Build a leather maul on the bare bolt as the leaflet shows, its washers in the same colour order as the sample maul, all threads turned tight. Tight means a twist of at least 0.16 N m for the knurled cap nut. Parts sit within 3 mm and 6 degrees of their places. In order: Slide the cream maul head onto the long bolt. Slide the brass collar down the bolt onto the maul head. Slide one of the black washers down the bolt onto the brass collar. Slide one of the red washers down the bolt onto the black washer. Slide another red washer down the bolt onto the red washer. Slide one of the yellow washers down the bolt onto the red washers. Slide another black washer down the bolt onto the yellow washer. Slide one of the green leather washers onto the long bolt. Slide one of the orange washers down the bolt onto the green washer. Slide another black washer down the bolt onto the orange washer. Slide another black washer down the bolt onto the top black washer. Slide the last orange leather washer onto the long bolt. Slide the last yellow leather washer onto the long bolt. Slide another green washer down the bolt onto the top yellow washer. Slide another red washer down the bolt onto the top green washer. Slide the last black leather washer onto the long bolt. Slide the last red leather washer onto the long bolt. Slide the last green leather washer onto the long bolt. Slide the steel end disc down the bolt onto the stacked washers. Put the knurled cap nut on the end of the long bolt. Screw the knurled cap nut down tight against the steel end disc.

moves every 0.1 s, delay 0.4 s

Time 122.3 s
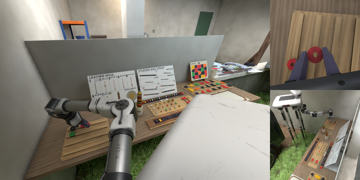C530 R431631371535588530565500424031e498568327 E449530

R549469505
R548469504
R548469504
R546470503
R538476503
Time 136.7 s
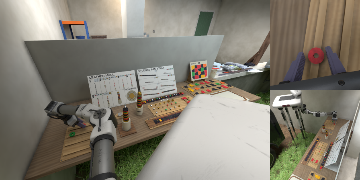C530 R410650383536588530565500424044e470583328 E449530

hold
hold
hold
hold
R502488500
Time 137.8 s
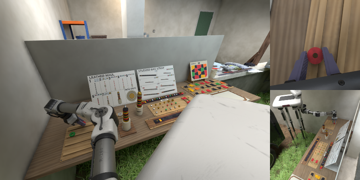C530 R415640383536588531565500424031e474578328 E449530

R547472494
R547473495
R547472495
R546473495
R546473495
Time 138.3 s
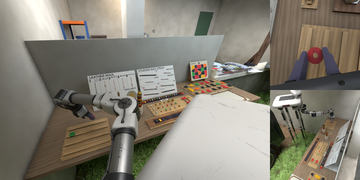C530 R439624380535588531565501424031e498568327 E449530

R546473494
R546472494
R546473495
R544474496
R535480496
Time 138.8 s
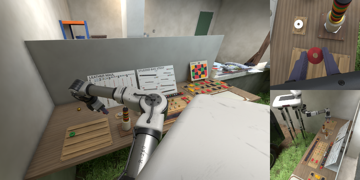C530 R463609377535588531565500424031e520558318 E449530

R524486497
R512493499
hold
R500500500
hold
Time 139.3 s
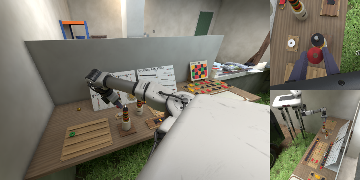C530 R480599375536588530565500424031e535553308 E449530

R501500501
R506500506
R512501510
R513502511
R510503509
R506506505
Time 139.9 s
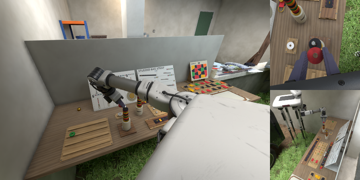C530 R482598376536588530565500424031e536552307 E449530

R502510501
R500516500
R500519500
R500515500
R500508500500500500513
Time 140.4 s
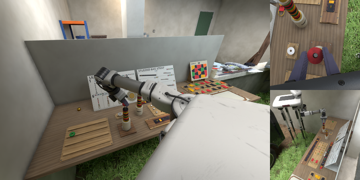C530 R487601379536588530565500424031e538554307 E449530

R500503500
R499502499
hold
R500500500
hold
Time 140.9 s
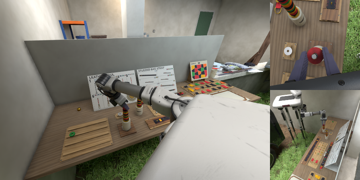C530 R487607379536588530565500424031e538557308 E449530

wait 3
R490497492
R478495484
R464499481
R455508483e475504518
R449517488
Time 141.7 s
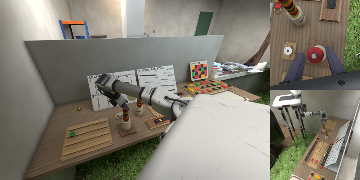C530 R486607379536588530565500424044e538557308 E449530

R448523492
R448524495
R448525495
R448525495
R449525495
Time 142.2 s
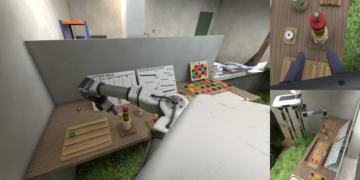C530 R465611371536588530565500424044e524558317 E449530

R449524496
R448525496e452510509
R448525495e450505505
R449524495e449510503
R449524496e449517501
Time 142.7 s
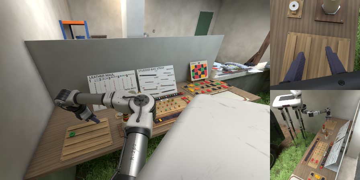C530 R437624368536588530564499424044e500566326 E449530

R451524496e452518498
R460519496
R472513497
R486507499
hold
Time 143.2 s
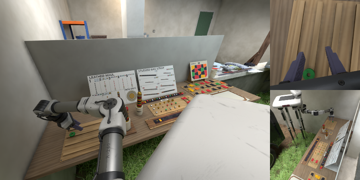C530 R410638366536588530564499423044e473573327 E449530

hold
hold
R500508500
R500516500
R500517500
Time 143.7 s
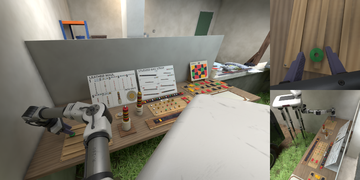C530 R400643365536588530565500424044e465576326 E449530

R500512500
R499508500
R499505499500500500482
hold
R501501501
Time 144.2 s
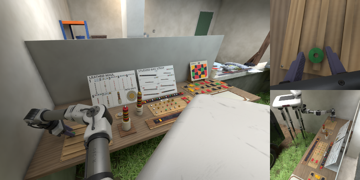C530 R400648365536588530565500424044e465579326 E449530

R501500501
hold
hold
hold
hold
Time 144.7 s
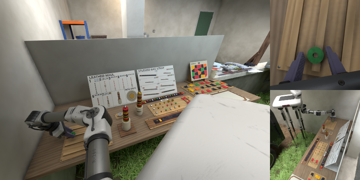C530 R400650365536588530565500424035e465579326 E449530

hold
R502487501
R508474501
R522465503
R538465504
R547468506
R551471506
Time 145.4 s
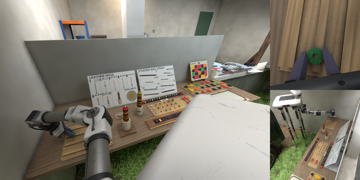C530 R401646365536588530565500424031e467576326 E449530

R551473506
R552473506
R552473506
R552473506
R551474506
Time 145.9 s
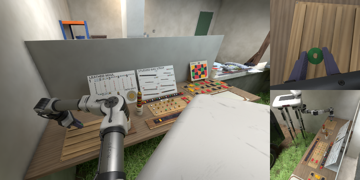C530 R425628368535588531565500424031e490564327 E449530

R551473507
R551473506e541488481
R551473506
R551474506
R549475506e535503482
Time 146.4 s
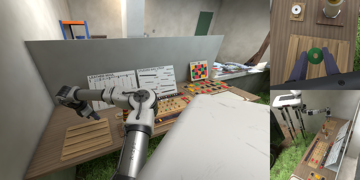C530 R449615371536588531565500424031e515554319 E449530

R540479505e528509487
R529486504
R515492502
hold
hold
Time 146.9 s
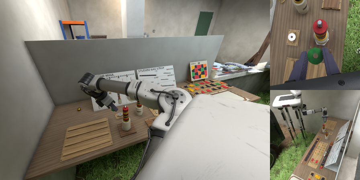C530 R476601374536588530565500424031e534553309 E449530

hold
hold
R506500506
R513501512
R514502513
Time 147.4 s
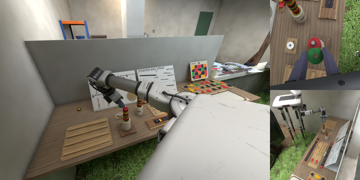C530 R481598375536588530565500424031e536553308 E449530

R511503509
R506505505
R502509502
R500513500
R500516499
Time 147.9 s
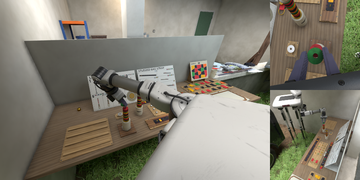C530 R486599379536588530565500424031e537554307 E449530

R500512500
R500507500500500501513
R500503500
R500502500500500500500
hold
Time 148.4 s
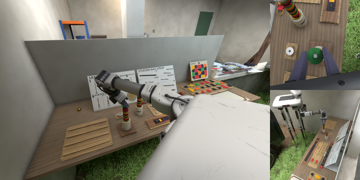C530 R487605380536588530565500424031e538556308 E449530

hold
hold
hold
hold
R491497492
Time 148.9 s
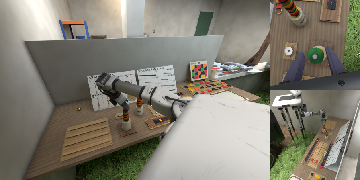C530 R487606380536588530565500424044e538557308 E449530

R481495486
R473501490
R471511501500501500504
R470523515500502500500
R471531526500503500500
R477536533
R485538537500502500500
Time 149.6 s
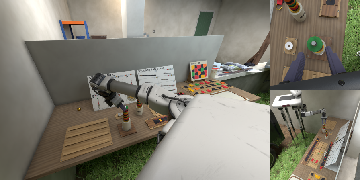C530 R478606376536588530565500424044e533557311 E449530

R495539539500502500500
R503539540501502500500
R509538540501502500500
R513535539501502500500
R513528531501502500500
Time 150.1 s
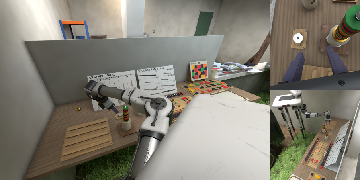C530 R467623391537589528561499421048e517568323 E449530

R510520522
R506510512
hold
hold
hold
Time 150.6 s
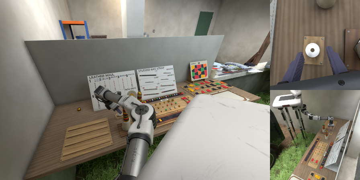C530 R472642410539588527558499418048e508579327 E449530

R499509500
R498516499
R498518499
R499513500
R499508499
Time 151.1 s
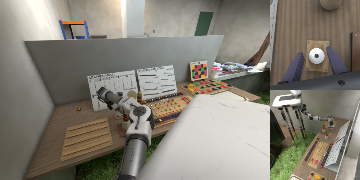C530 R472643412539588527558500418048e507580327 E449530

R499504499500500500483
R500502500
R501501501
hold
hold
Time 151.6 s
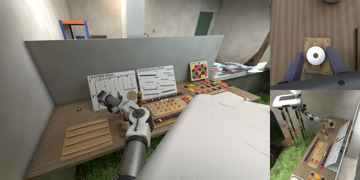C530 R472650411539588527558500418048e507583327 E449530

hold
hold
R500500500500500500494
hold
hold
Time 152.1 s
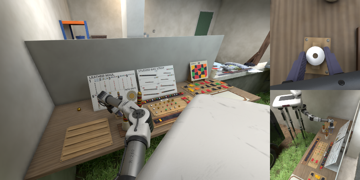C530 R472650411539588527558500418037e507583327 E449530

R500488499
R499475496
R498463486
R496458476500499500500
R495457468499498500500
R495459464499498500500
R495460463499498500500
R497461463499498500500
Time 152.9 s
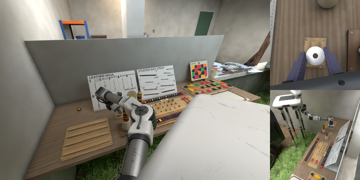C530 R471634404538588528559500419037e511575325 E449530

R502461463499498500500e521479485
R509460465499498500500
R518461469499498500500
R525465474499498500500
R525474481
